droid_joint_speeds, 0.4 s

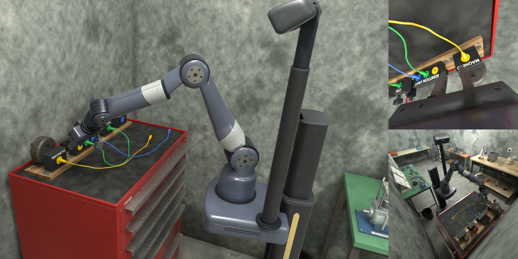R joints -15 38 73 -37 41 61, 678 72 114, 59 -26 -77, 40 92 0, 32. Torso joints 538. Base. Camera 118 1097 695, 10 -91 -41, -99 -15 8

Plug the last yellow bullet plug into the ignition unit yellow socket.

[0.22, -0.26, 0.37, -0.21, 0.13, 0.50, 0.71, 0.000, 0.000, 0.000, 0.000]
